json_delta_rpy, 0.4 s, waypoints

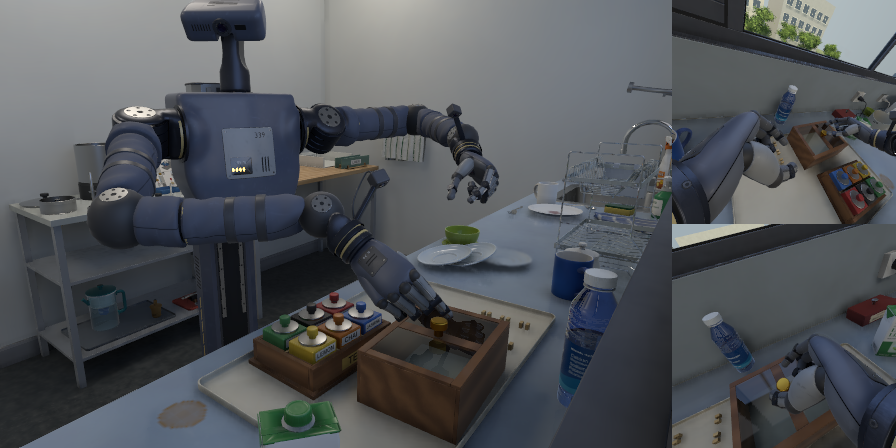R 682 53 143, 27 69 -67, 93 -36 0, 25, tips 15 19 124, 15 75 126, 6 44 74, -10 40 66, -21 39 60. L 498 301 247, 16 -80 -58, -98 -20 0, 17, tips 15 -24 124, 15 -70 126, 6 -44 74, -10 -40 66, -22 -39 60. Base. Camera 1123 -412 431, -81 53 -26, 54 84 0

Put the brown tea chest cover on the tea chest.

{"right": {"position": {"x": -0.2, "y": -0.9, "z": -30.0}, "grip": 0.25, "thumb": {"thumb_x": 0.2, "thumb_y": 0.2, "thumb_z": 0.0}, "index": {"index_x": -0.2, "index_y": -0.8, "index_z": -0.7}, "middle": {"middle_x": 0.0, "middle_y": -0.1, "middle_z": -0.7}, "ring": {"ring_x": -0.1, "ring_y": -0.4, "ring_z": -0.7}, "little": {"little_x": 0.3, "little_y": -0.1, "little_z": 0.1}}, "left": {"position": {"x": 0.6, "y": 1.0, "z": 0.1}, "rotation": {"roll": 0.1, "pitch": 0.1, "yaw": 0.4}, "thumb": {"thumb_x": -0.1, "thumb_y": -0.2, "thumb_z": 0.1}, "index": {"index_x": -0.3, "index_y": 1.0, "index_z": 0.1}, "middle": {"middle_x": -0.1, "middle_y": -0.1, "middle_z": 0.2}, "ring": {"ring_x": 0.0, "ring_y": 0.0, "ring_z": -0.2}, "little": {"little_x": 0.3, "little_y": 0.4, "little_z": -0.3}}}
